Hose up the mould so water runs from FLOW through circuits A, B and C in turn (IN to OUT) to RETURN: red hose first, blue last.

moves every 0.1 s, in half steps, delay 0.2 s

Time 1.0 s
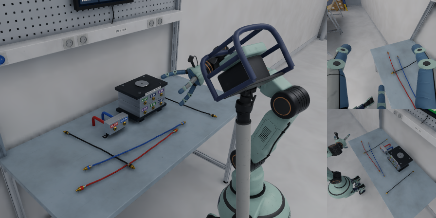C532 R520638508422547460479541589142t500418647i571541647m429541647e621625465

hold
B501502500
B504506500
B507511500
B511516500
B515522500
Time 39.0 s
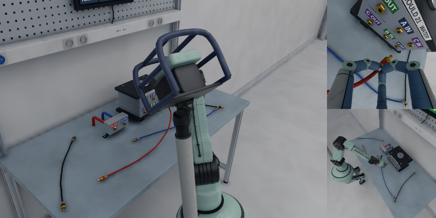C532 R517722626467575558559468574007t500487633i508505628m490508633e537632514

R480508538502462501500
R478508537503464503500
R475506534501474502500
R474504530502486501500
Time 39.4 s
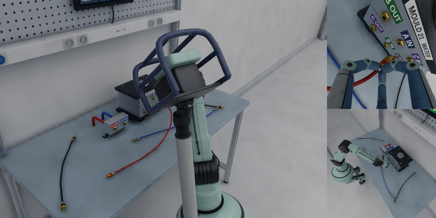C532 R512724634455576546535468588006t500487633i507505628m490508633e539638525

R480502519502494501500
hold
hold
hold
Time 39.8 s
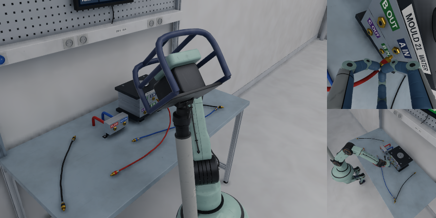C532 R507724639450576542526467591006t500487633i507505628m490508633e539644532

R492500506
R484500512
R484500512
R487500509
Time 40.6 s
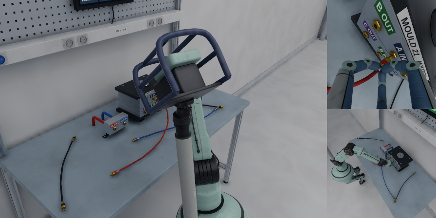C532 R504725642450575542526467591006t500487633i507505628m490508633e538646534

R496502507
R494498505
hold
hold
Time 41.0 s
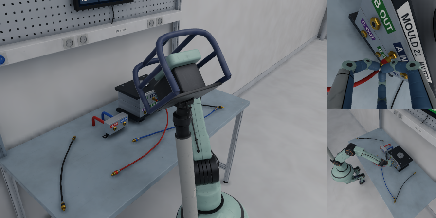C532 R503726643450575542527467591006t500487633i507504627m490508633e538648536

hold
R494498507t500508495i498499500m510492492
R489496509501500502500t500512492i494496496m514490488
R486494512503500503500i494496496m515490487
R483496514503500503500t500512492i495497497m515489487
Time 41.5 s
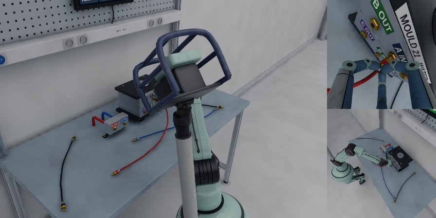C532 R503726644449575542527467591006t500487633i506504627m490508633e538648536

R478496518503500503500
R473500521
R470504524
R470504524
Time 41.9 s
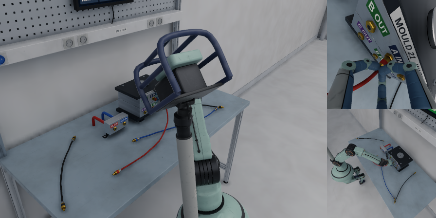C532 R501725645448574543527466590003t500487633i502501625m490507633e537649537

R470504524
R475506522
R483504514
R496502501t500518489i500500501m518491490
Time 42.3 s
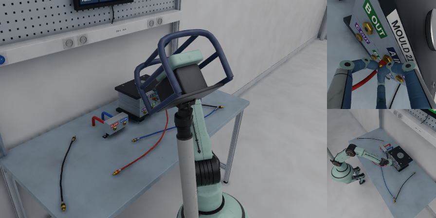C532 R500725646448574543527466590005t500483635i500500624m488506632e537650538

R504500493
R510500488
R509498490t500517488m517488487
Ri497498499
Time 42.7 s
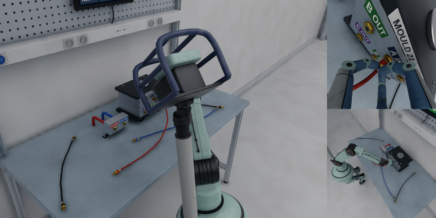C532 R501725645448573544527466590003t500486635i502501625m490508633e537649537

R502498499
Rt500514490m516486486
hold
Rm516487486
Rt500508493i503501502m510490490
Rt500497496i512506506m499497495
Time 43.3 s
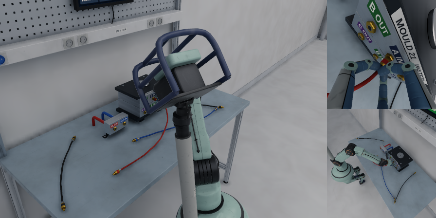C532 R502725644448573544528466590000t500489634i499500624m493510634e537648536

Rt500490498i518509508m491502498
Rt500490499i517509508m490502499
Rt500492501i510506504m490502501
Rt500497500
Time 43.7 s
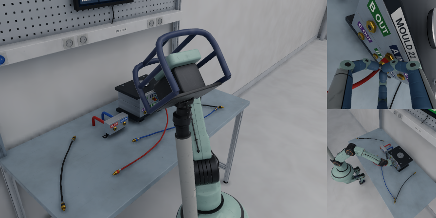C532 R502725644448573544527466590014t500483632i511506630m489510631e538648536

Rm498499500
Rt500501500
R502498499
R506494493
R517478484
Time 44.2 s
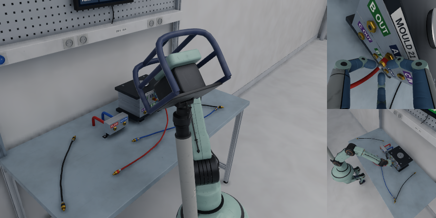C532 R502725644448573544527466590026t500479632i518511633m482511632e538648536

R525462472500498500500
R521454450499490498500
R509456430499482496500
R490476414499474496500
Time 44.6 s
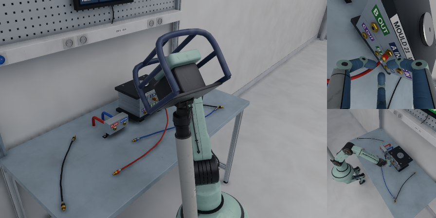C532 R506719640447573543526466590026t500479633i518511633m482510632e539644532

R473502408498466493500
R464514404498462493500
R462518403499462496500
R464520404499464496500
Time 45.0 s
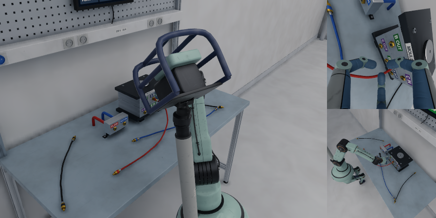C532 R503715621443576532505465594026t500479633i518511633m482510632e539636521

R464520404497464497500
R464520404497464497500
R465520408499464498500
R466520406498464499500
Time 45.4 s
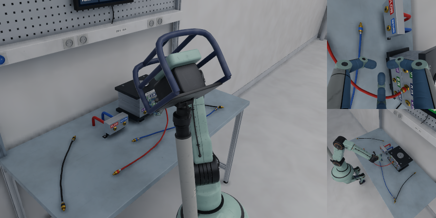C532 R495719600439577516480465592026t500479633i518511633m482510632e537632513

R464518404498464499500
R466518404499464498500
R466520406499464496500
R465518408500464494500
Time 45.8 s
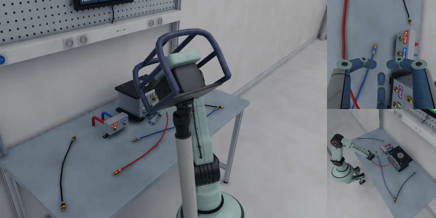C532 R487724579438578499456466583026t500479633i518511633m482510632e535629507

R465518408500464494500
R464516406499462496500
R465518408499464496500
R466518406499466496500
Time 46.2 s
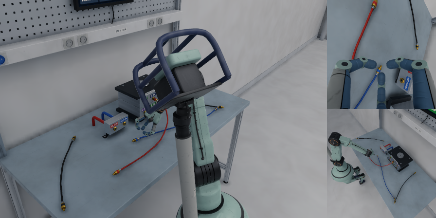C532 R480728558443581484434468568026t500479633i518511633m482510632e533627500

R464518406497466497500
R465518408496468499500
R466518411498470501500
R470516420498474501500
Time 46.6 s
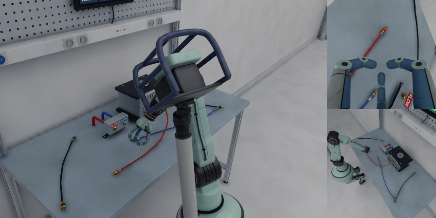C532 R472732537452582469418470549026t500479633i518511633m482510632e531626495

R473516429498478501500
R477518445498482499500
R480520461499488498500
R490512478
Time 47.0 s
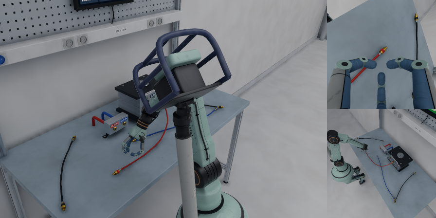C532 R466736519458582460411470534026t500479633i518511633m482510632e530626493

R496504493500498500500
hold
hold
hold
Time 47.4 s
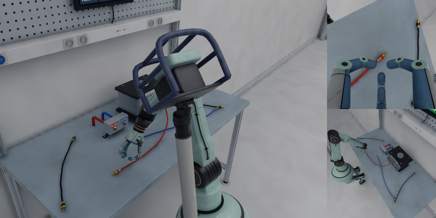C532 R464738515461582458409471530026t500479633i518511633m482510632e528626493

R489524501
R479550502
R473560500500502500500
R476556497
R480548492
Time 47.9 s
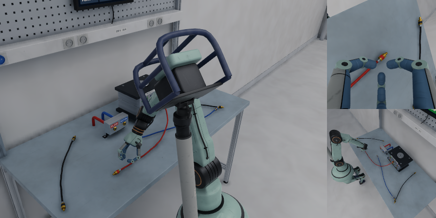C532 R462743516461582458409471530026t500479633i518511633m482510632e524628496

R482540490
R484532489
R488524490t500505500i496497500m504498500
R495514494
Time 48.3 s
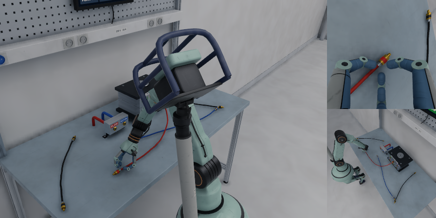C532 R457754514460582459409471531026t500479633i518511633m482510632e517633502

R499506498i496497500m504498500
R500504500t500504500i499500500m504498500
R500506500t500504500m504498500
Rt500504500m504497500
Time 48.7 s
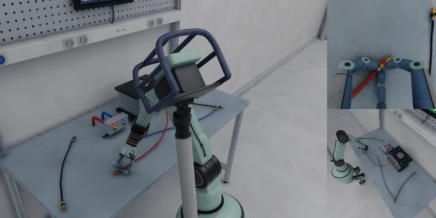C532 R455757513460582459409471531018t500484633i516509633m485509632e515635503

Rt500499500i500499500m502499500
Rt500500499i497497499m502498498
Rt500502497i495496497m504497496
R501500498t500503498
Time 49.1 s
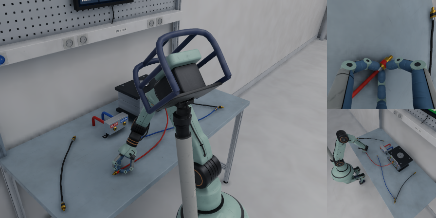C532 R455758513460582459409471531015t500487633i516510632m488507633e515635504

R502494501i495497498m503498498
R502482501i497498500
R500468500m504497497
R500452500i500500501
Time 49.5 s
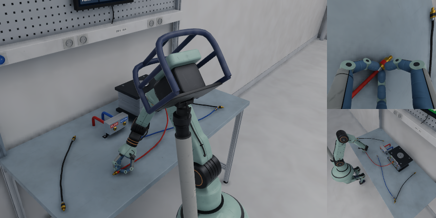C532 R455757513460582459409471531012t500487632i513508630m489507632e515635503

R500444500t500503498
R500462500m504496496
Rt500504498i499500500m505495496
Rt500504497i498499499m505495495
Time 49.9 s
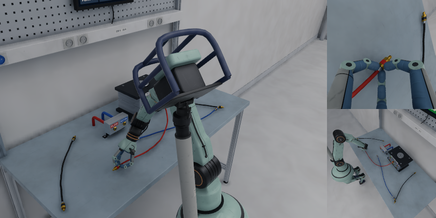C532 R455748513460582459409471531011t500487632i513507631m489507632e520630498

R500500500t500505497i495497497m507495495
hold
hold
hold
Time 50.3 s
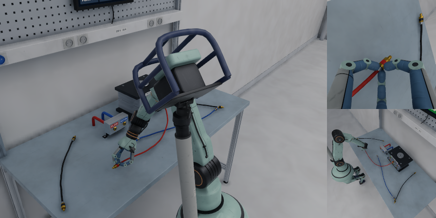C532 R455746513460582459409471531011t500487632i512507630m489507632e521630498

hold
R507496525498512499500
R513492548496526499500
R517490555496532499500
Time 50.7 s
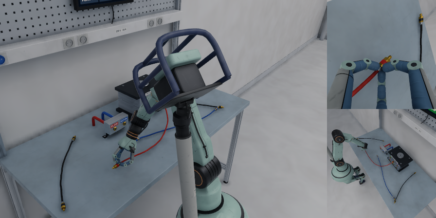C532 R455746513460582459409471531009t500487632i510505628m489507633e521630498

R516490553496536499500
R517490549496536499500t500504498i501501502m505497496
R515490546498536499500
R513492546498536501500
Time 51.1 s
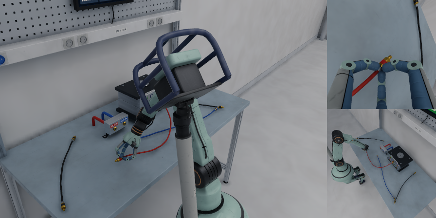C532 R458744524452581466418473551009t500487632i509505628m489507633e524629499

R513492546496536501500m505496496
R513490548496536501500
R511490545498536501500t500504497i499500500
R510492543498536501500i498499500m506495495
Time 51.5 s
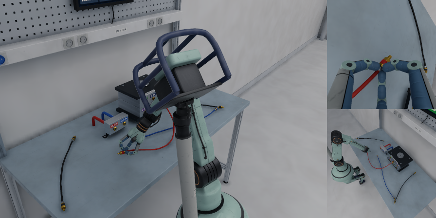C532 R461742535444580478435475572009t500487633i510506629m489508633e527628498

R510492545496536501500t500505496i497499499m507494494
R509492547495536503500
R508492544497536503500
R504494543499538504500m508495494
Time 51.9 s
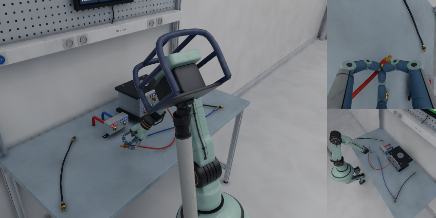C532 R464740545439579491457477587009t500487633i510506629m489507633e529627498

R501494544499538504500
R497498545497536503500
R492500548498536501500t500504498i499499501m506496496
R482504547498536501500
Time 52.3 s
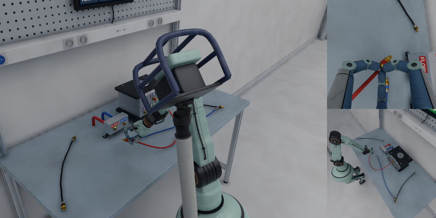C532 R464739555436577507484478596009t500487632i510506629m489508633e529627497

R472508544499536502500t500505497m507495495
R467510540499534502500i498499499
R465508540499532502500t500506496i497498498m508494494
R469508533499522504500
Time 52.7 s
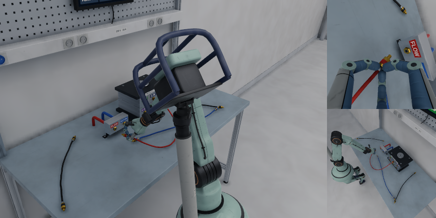C532 R461740566439576522510480598009t500487633i510506630m489508633e527629500

R475504526501512504500i498499499
R487502517t500505497i501501502m505493495
Ri501501502m504494496
Rm505493496
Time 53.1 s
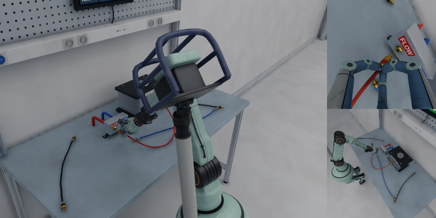C532 R454742573442575531527482594006t500488633i508504628m491509633e523631503

Rt500505497i500500501m506493495
R499500502t500506496i498499500m507492494
R493498508
R487498515
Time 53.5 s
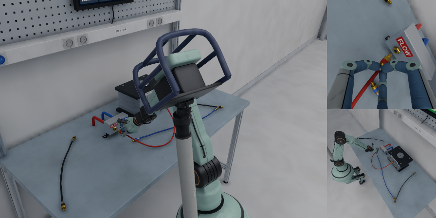C532 R454742574442575532528481594006t500488633i508505629m491509633e522632504

R485498514t500507496
R488498511
R493500508
R498506508
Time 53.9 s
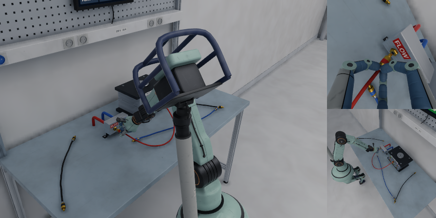C532 R451741576442575532528481594004t500488633i506503628m492509633e521633505

R498508508
R496508507
R494504507
R494500505
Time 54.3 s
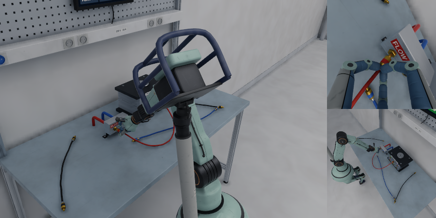C532 R450742578442575532528481594004t500489633i506504628m492510633e520634507

R497498503
hold
hold
R491498503502500501500t500508495i498499499m508490492
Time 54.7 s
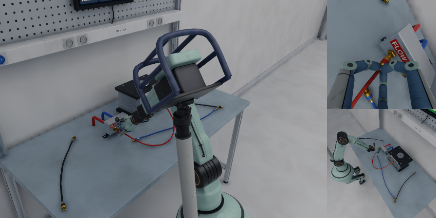C532 R450743579442575532528481594004t500489633i506504628m492510633e519634508

R484498506503502503500t500511493i494496496m513488488
R479498506t500512492i494496495m514487487
R478500510503500503500
R475502513i495497497
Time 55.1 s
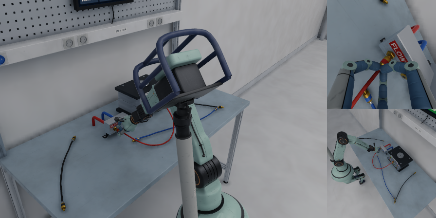C532 R449742579441574533528481594004t500489633i505503627m492510634e519635508

R474502517501500502500
R471502519
R468506524
R468506524t500512494i500500501m513490492
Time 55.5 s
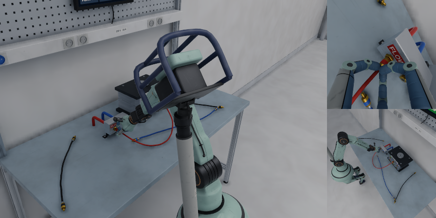C532 R447742580440573534529480594003t500488633i502501626m491509633e518635508

R471508520t500510496i504502504m510492495
R481508513t500507498i507504506m508494498
R493506504
R501506496
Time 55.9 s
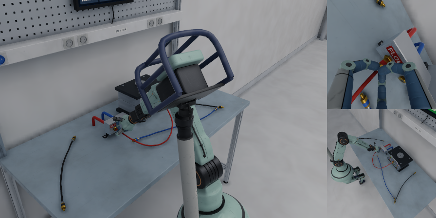C532 R446742580440572534529480594004t500486632i501501626m488508632e518636509

R509504492
R508504494i501500501m507493496
R506502495t500507496m507492495
Ri498499499m507491494
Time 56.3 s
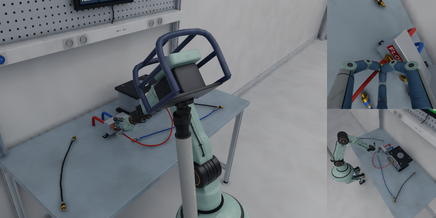C532 R447742580440572534529480594006t500488634i507504629m491509634e519635508

Rt500508495m508491492
Ri498499498m508492492
Rt500503496i501501500m504494494
R502500499t500495498i508504502m497498497
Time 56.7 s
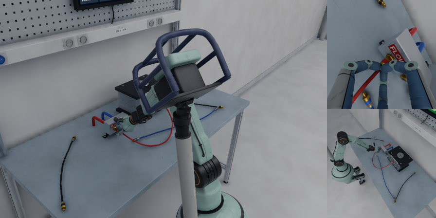C532 R447742579440572534529480594004t500489634i506504629m492510634e519634507

Rt500490499i512507504m491502498
Rt500490500m490502499
Rm492501501
hold
